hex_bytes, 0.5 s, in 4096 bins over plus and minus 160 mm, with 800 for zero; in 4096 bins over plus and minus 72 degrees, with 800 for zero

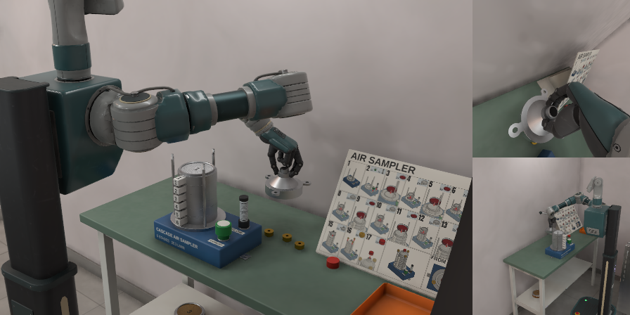R 136 587 1454, 1 100 1, 97 -1 -24, 28, tips 15 26 124, 23 68 126, 6 69 125, -10 43 56, -22 42 51. Base. Camera 772, 0 35 94, 100 1 0

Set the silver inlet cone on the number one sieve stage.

6644623EB8097FC670DD28007F480080A80C7F5800800800800800800800800800800800800
